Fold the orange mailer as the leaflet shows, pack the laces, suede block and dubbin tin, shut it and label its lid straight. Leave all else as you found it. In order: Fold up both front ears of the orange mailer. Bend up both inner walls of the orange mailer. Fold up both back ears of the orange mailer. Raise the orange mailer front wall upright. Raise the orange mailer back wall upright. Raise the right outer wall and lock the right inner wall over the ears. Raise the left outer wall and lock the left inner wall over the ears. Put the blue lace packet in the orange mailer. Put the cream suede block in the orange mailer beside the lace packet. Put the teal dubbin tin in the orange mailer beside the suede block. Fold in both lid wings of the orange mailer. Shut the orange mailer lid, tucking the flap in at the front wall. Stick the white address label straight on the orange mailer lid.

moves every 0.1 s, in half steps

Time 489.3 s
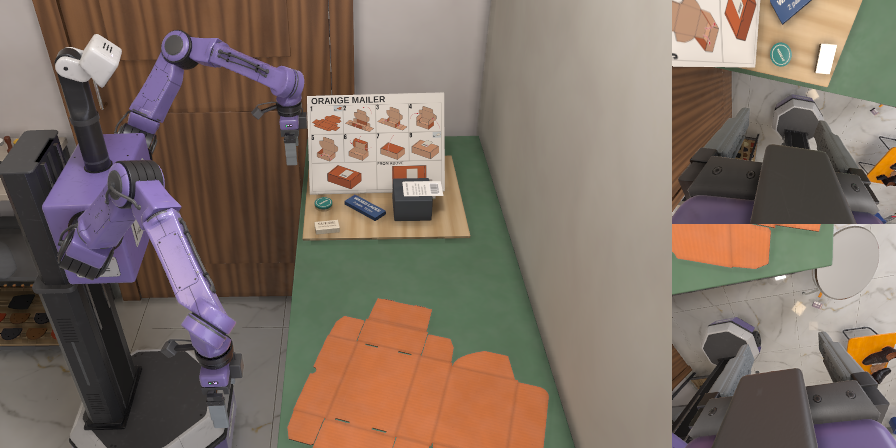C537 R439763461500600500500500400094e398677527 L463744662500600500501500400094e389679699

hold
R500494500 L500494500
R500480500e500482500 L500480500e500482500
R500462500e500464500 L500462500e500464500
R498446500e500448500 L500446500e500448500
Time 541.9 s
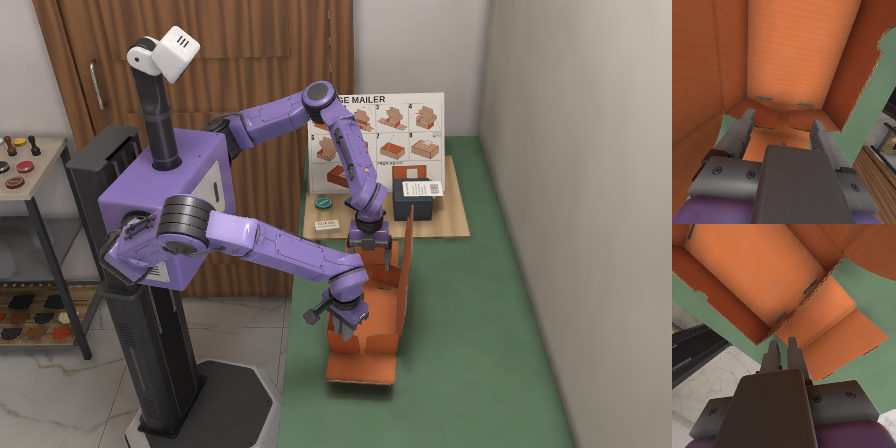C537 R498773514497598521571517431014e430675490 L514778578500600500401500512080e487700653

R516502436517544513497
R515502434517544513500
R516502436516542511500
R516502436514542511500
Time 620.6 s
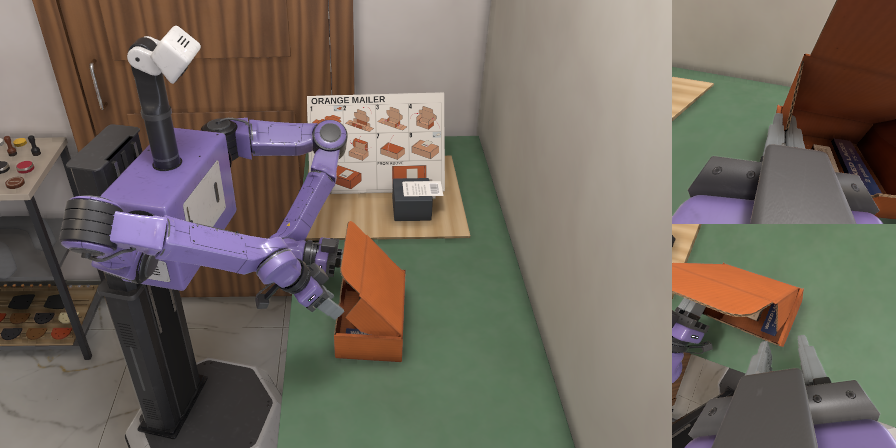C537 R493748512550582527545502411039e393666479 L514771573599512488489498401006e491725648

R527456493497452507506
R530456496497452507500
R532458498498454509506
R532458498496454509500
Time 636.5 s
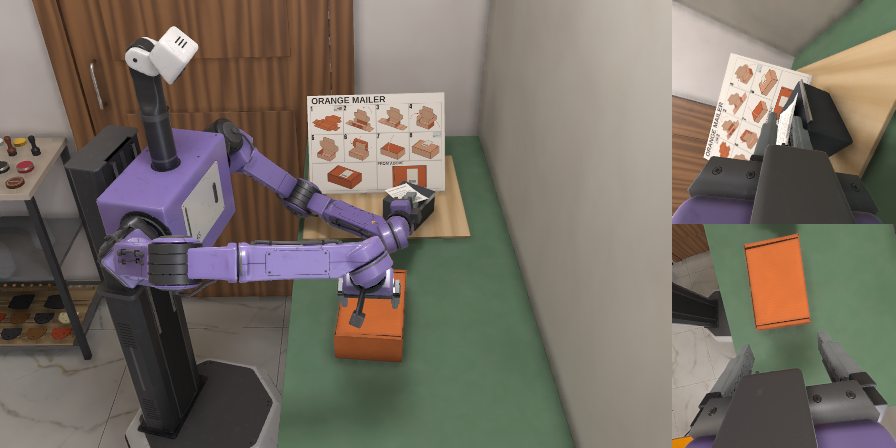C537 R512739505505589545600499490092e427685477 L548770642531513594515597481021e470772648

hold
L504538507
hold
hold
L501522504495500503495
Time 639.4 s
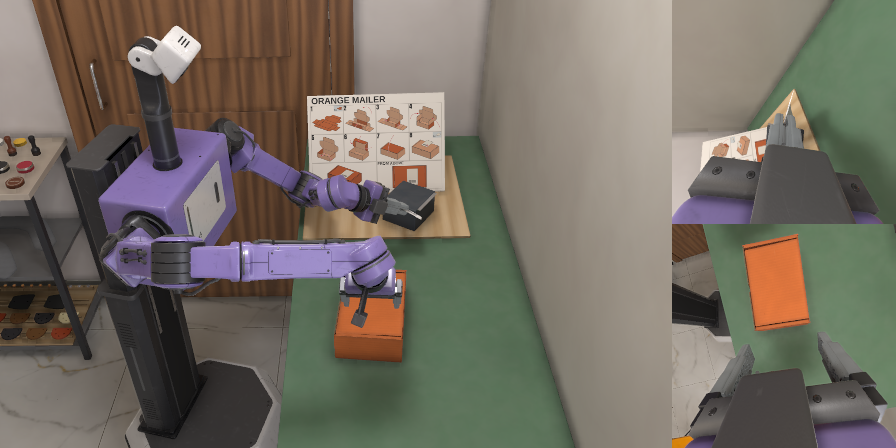C537 R513739506505589545600500490092e427685477 L538751601582549530462585465005e473768654

L463496416493550507500e530450537
L463498416495552507500e534440540
L461502416495552505500
L461504416495552503500
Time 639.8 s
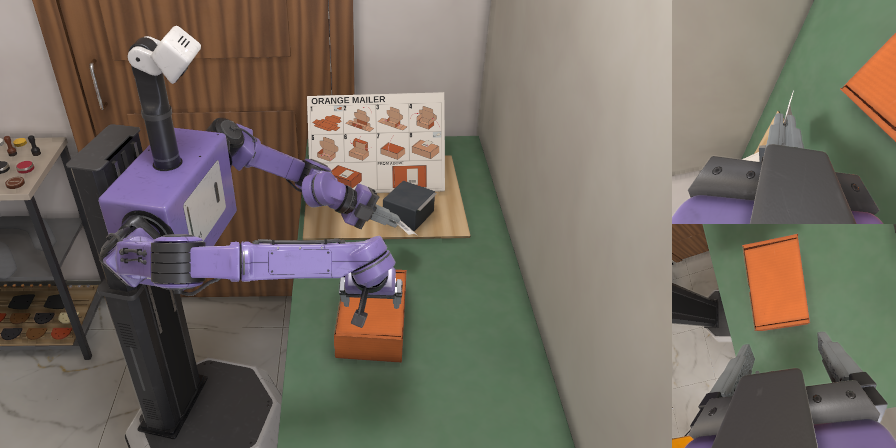C537 R513740506505589545600500490092e427685477 L531751587585552505450583476005e478760659

L459506414494552499500
L459506414493552497500e506480519
L459506414493550495500e503488514
L459506416492550491500e499492516
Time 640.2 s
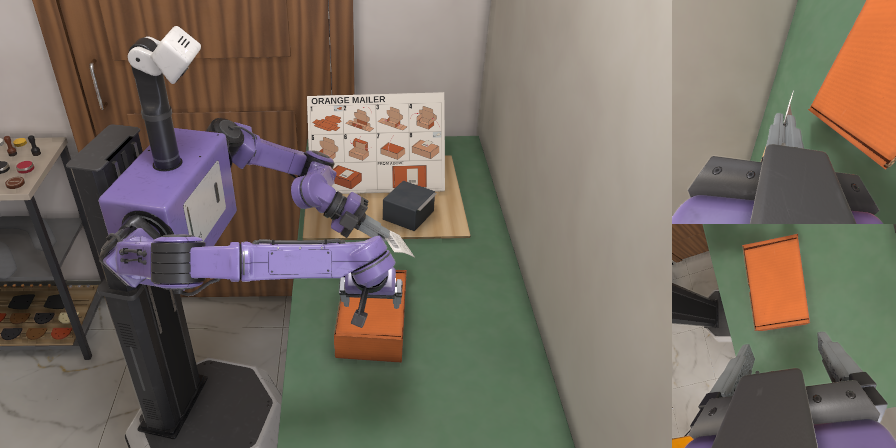C537 R513739506505589545600500490092e427685477 L524752573583552479445583488005e479756662

L459508416492550489500e499492516
L459510418489550488500e498494519
L459512418487550488500e496496519
L459512418486550489500e495498517
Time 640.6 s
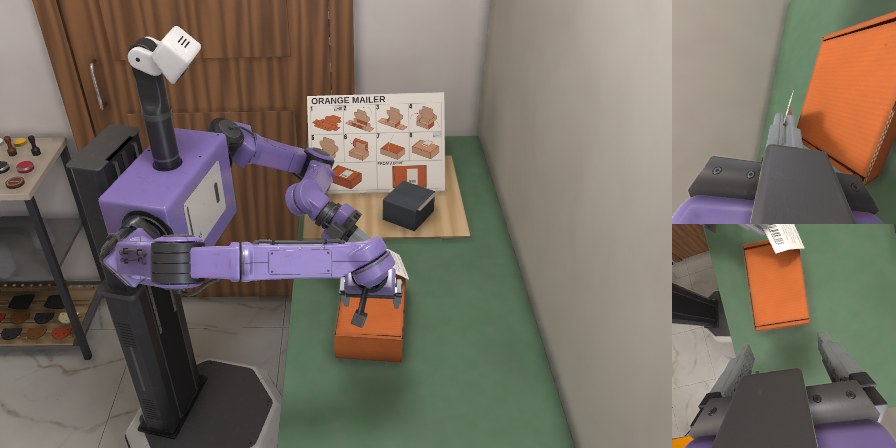C537 R513740506505589545600500490092e427686477 L517754560576545454449586499005e479755665

L458512421483548487500e495500515
L458512423481548487500e494502511
L459512427481546487500e495504507
L466510442486538491500e493510504
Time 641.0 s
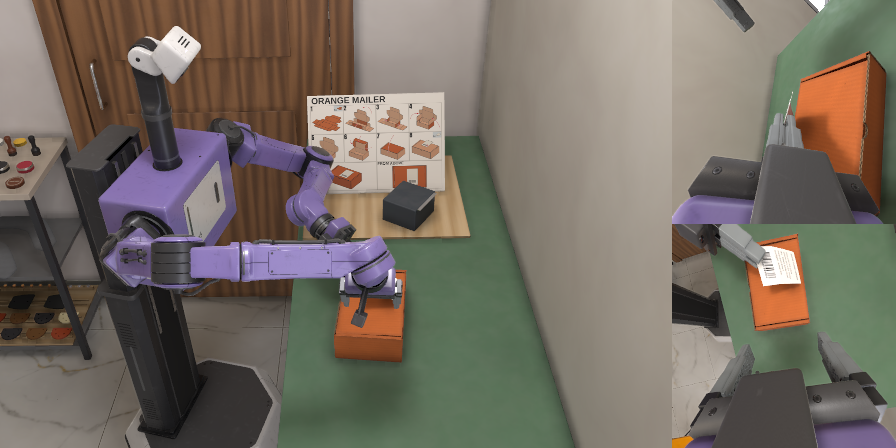C537 R513740506505589545600500490092e427685477 L510756547563535431455589504005e478756666

L476508460491526494500e492514500
L487504478495516497500e494512499
Le496506499
hold
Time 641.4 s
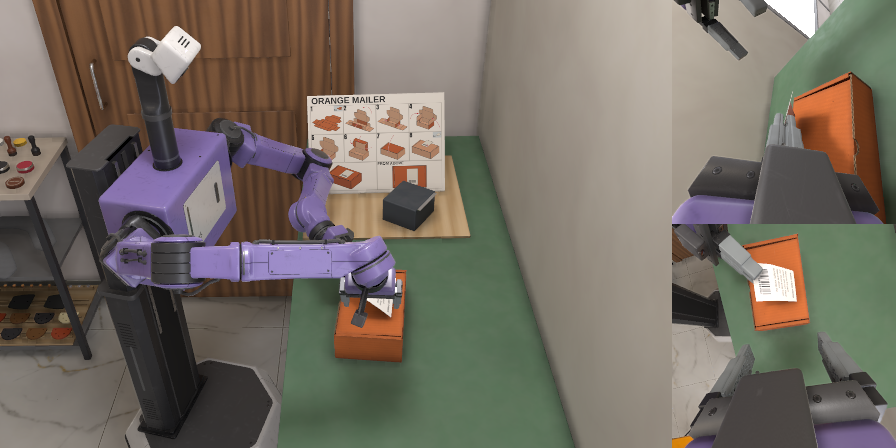C537 R513740506505589545600500490092e427685477 L507757541555530422458591505005e477757666

hold
hold
hold
L499510504494498501500
L500520508491496504500
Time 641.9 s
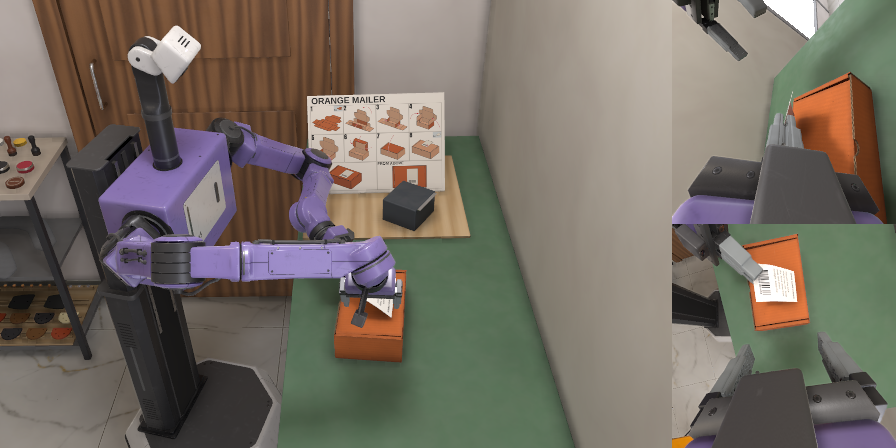C537 R513740506505589545600500490092e427685477 L507757541555530422458590505005e477758666

L497536515485496507500
L495548517484496513500
L491556514489496518500
L485558509495498527500
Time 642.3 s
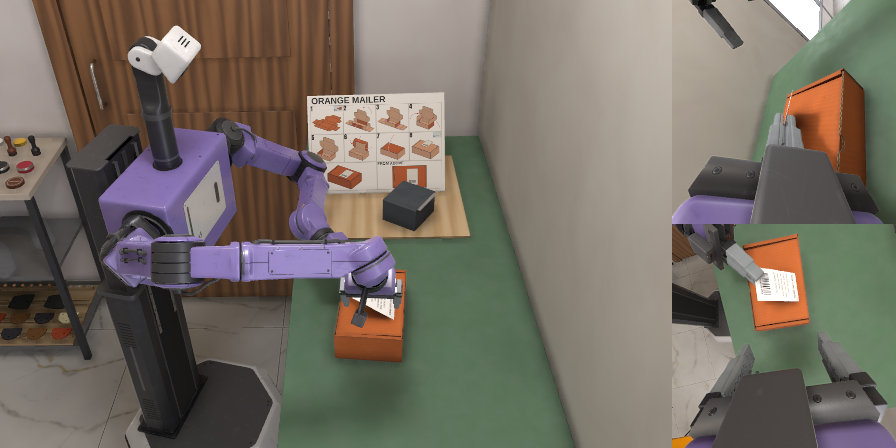C537 R513739506505589545600500490092e427685477 L507764544555527421452588497005e472762670

L483556505501498535500
L484550503504500540500
L488540502506500540500
L494528501505500534500
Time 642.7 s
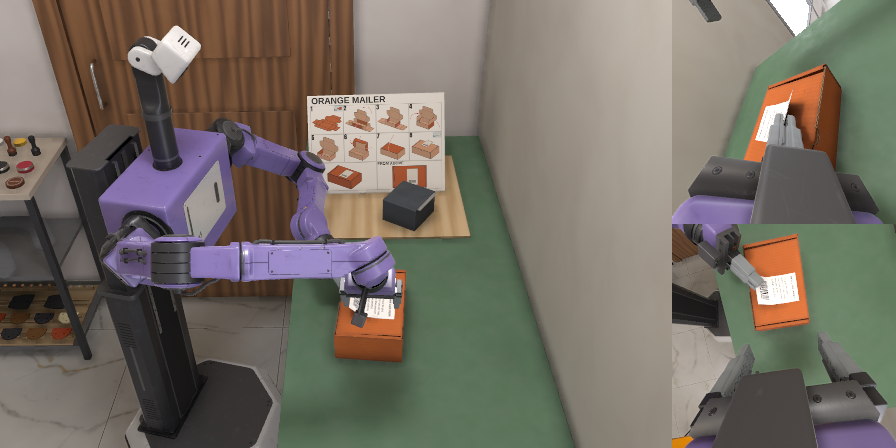C537 R513740506505589545600500490092e427685477 L504772544549539422435576497004e472762671

L496516501505500524500
L500506500502500512511
L504498499
L508496500498500502503
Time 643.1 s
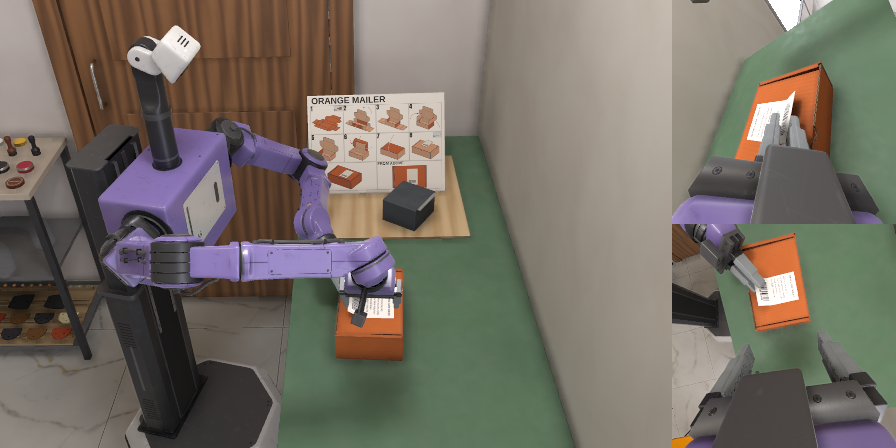C537 R513739506505589545600500490092e427685477 L504773544545545423428570499015e474760670

L504496501
L496496503
L484498503e492510502
L476496503
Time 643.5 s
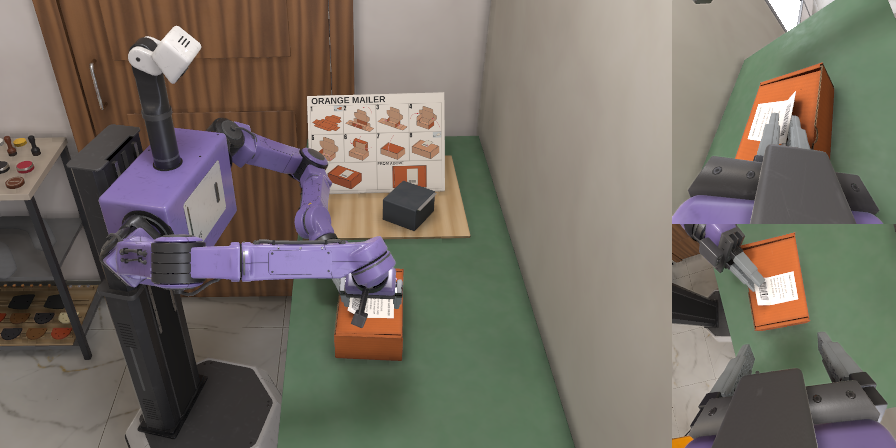C537 R513740505505589545600500490092e427685477 L504773545545545423428569499016e474760670

L472496503
L472496502500498502492
L481494496512494510500
L489490488524492518484
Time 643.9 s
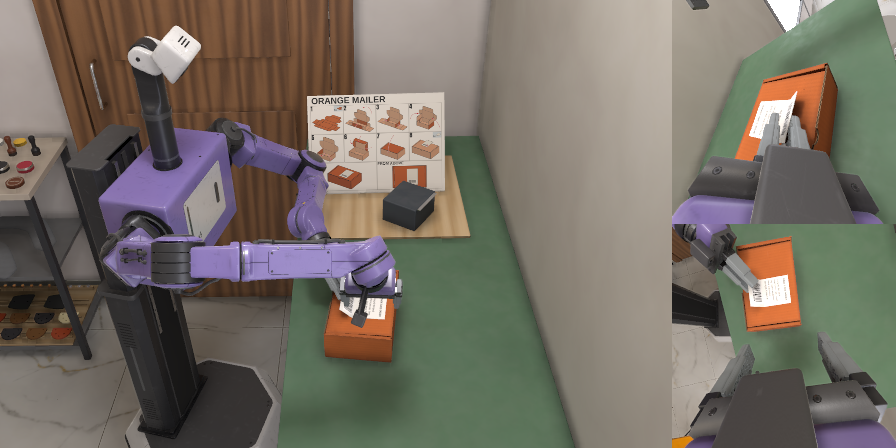C537 R513739506505589545600500490092e427685477 L499773545545547424427568499016e473761670

L498488482533488524500
L505492483538488527500
L509500486540488529500e542464416
L517506493540488529500e535464420
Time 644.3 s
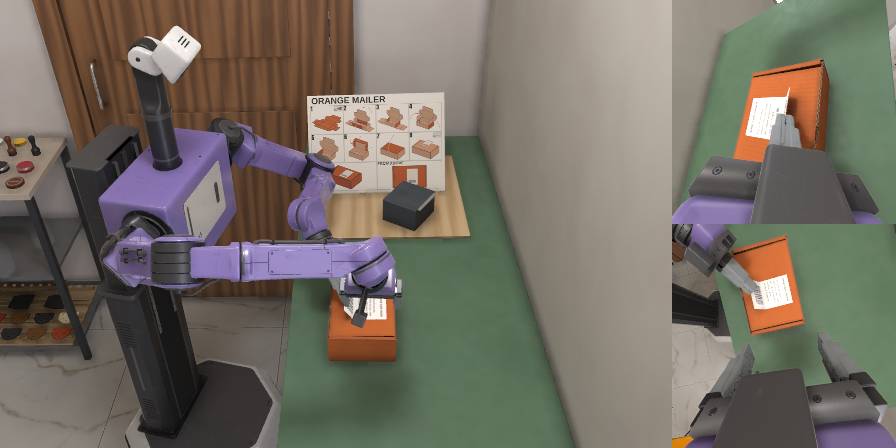C537 R513740505505589545600500490092e427685477 L500771542541566438418557506000e480756658

L522514496542486528500e530464423
L524518497542486528500e526460424
L520526498542486528500e522458424
L518536498540488529500e517464429
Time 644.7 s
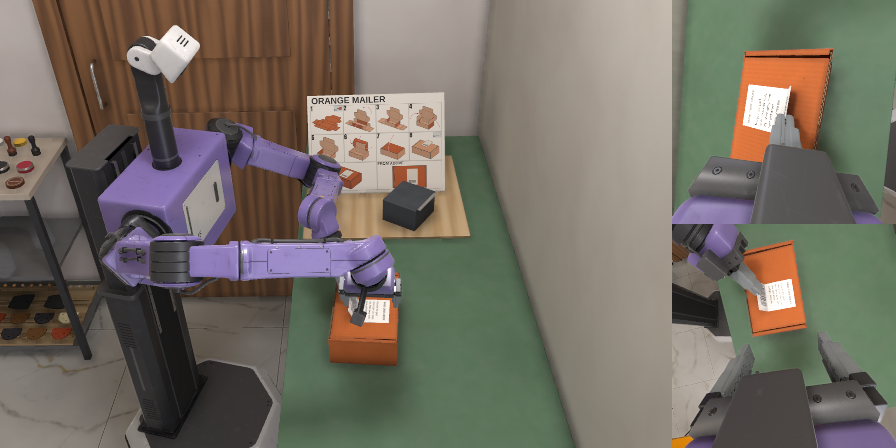C537 R512739506505589545600499490092e427685477 L503772542534584458409541510000e485750645

L514540499531490520500e508480449
L512542498
L508540498510498508500
L507536496
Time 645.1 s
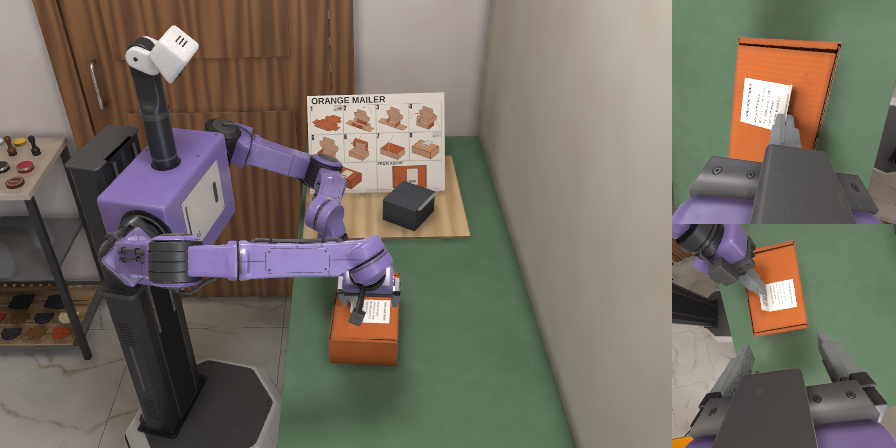C537 R512739506505589545600499490092e427686477 L504773542529590469406534510000e486746639

L514526497
L526516495
L547514493
L564516491e499498484
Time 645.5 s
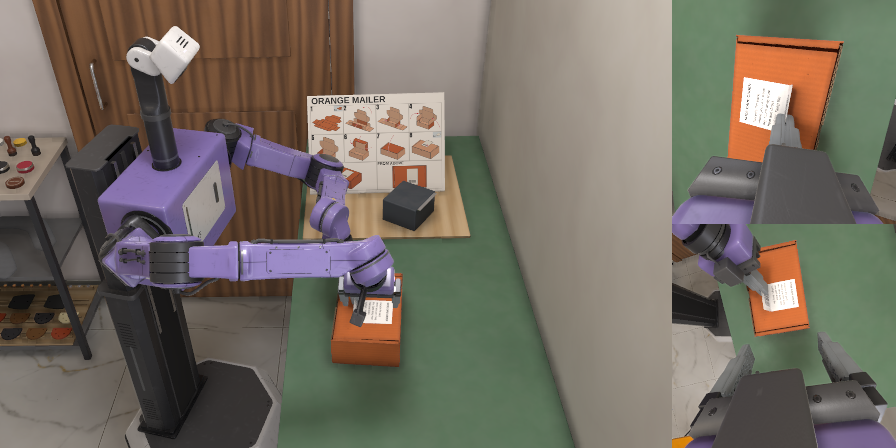C537 R512739506505589545600500490092e427686477 L507773541527591470406532511000e487745638

L556522495e496506489
L536530499e495512493
hold
L510524500
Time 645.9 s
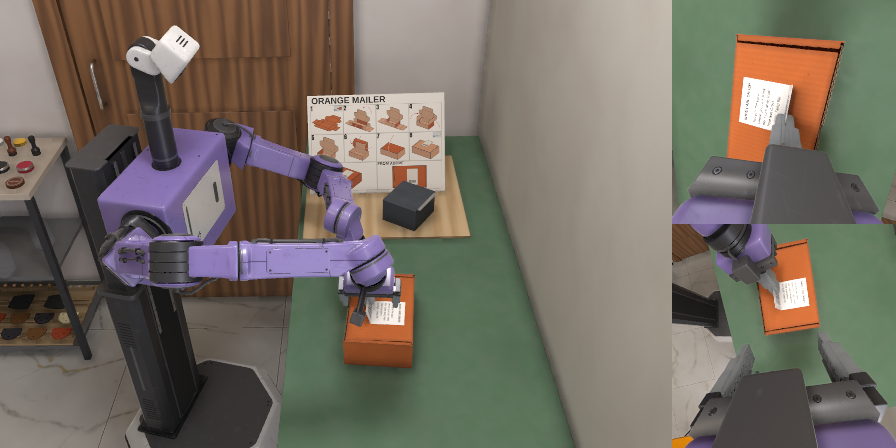C537 R512739506505589545600499490092e427685477 L513774540527591470406532511000e486745637

L516516499
L528508498
L550508496
L564510493e498496480
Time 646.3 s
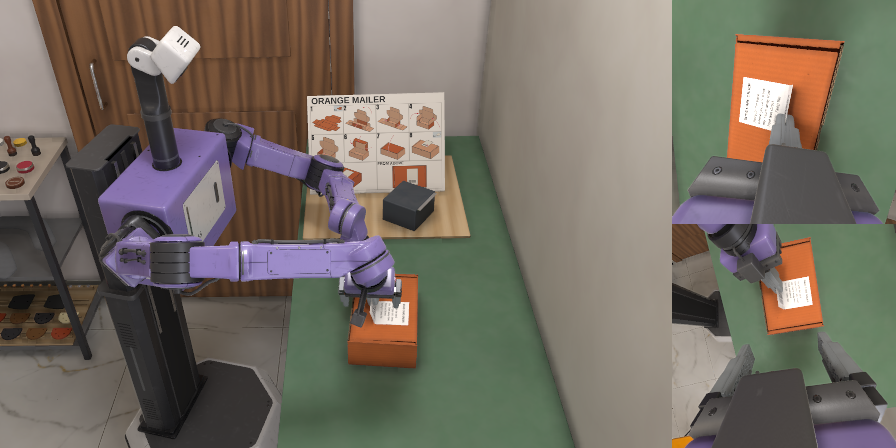C537 R513739506505589545600500490092e427686477 L517774540527592470406531511000e487744636

L554518495e496504482
L534526497
hold
L511520502
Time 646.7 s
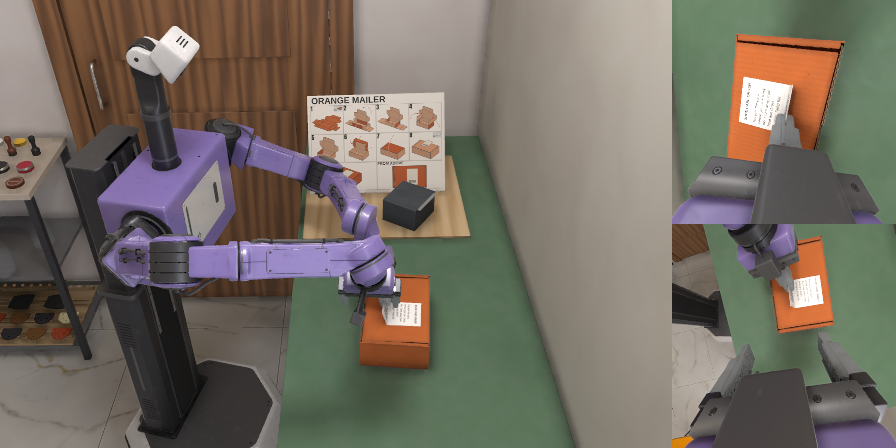C537 R512739506505589545600499490092e427686477 L523774539527591470406531511000e486744634

L509496506502500502500
L511470516505504503500e507480503
L518462549514512507500e510474518
L521462586520524510500e511472536
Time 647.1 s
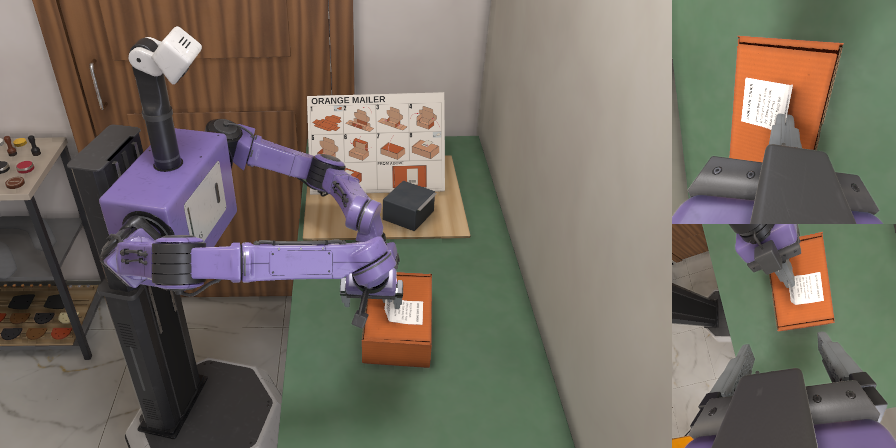C537 R513740505505589545600500490092e427686477 L525771541525593472405529514000e487742635

L525478613527532513500e511476547
L531488624530534517500e509476553
L534496628530536517500e508474551
L534498630530536518500e506474550
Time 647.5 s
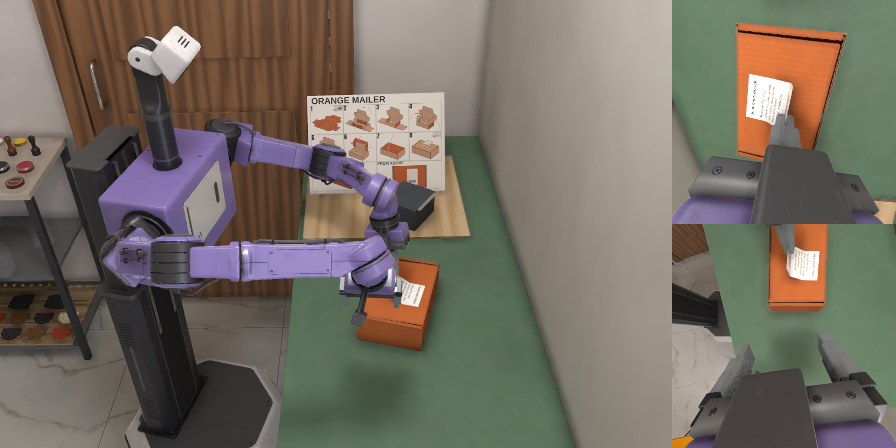C537 R513739506505589545600500490092e427685477 L529768561513598483408518535000e489738643

L530498633530536517500e504476550
L529500635527532515500e500482553
L527514637521524512500e494496564
L523526638514516507500e485510580
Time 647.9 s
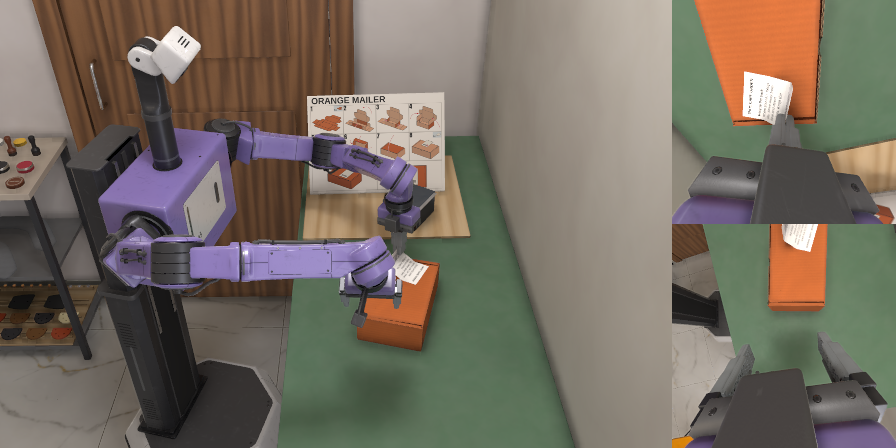C537 R513739506505589545600500490092e427685477 L533768579503600495415505552000e489735652

L519540637e477524590
L517546635504504501500e470528594
L514548634e463530591
L514552634e461514591
